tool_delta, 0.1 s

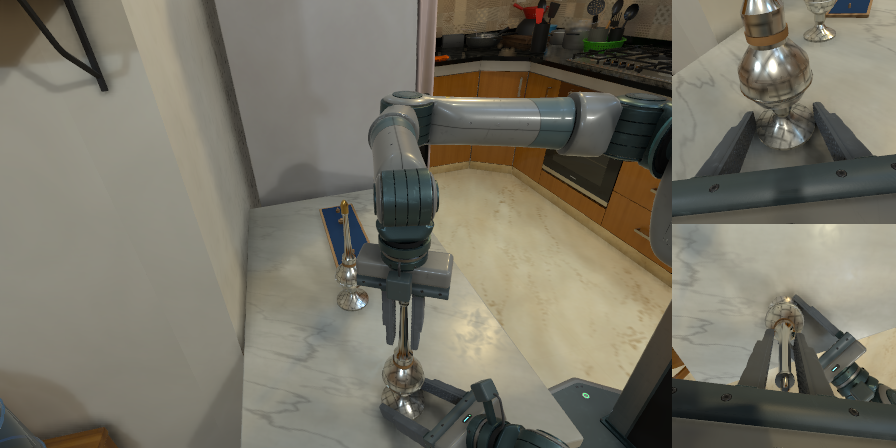R 66 490 411, 0 100 0, 94 0 -33, 27. L 69 650 408, -56 46 70, 78 0 62, 78. Base. Camera 667, -5 54 84, 100 9 0

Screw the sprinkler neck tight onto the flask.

R500500500500500493500 L500500500500500500490 B500500500
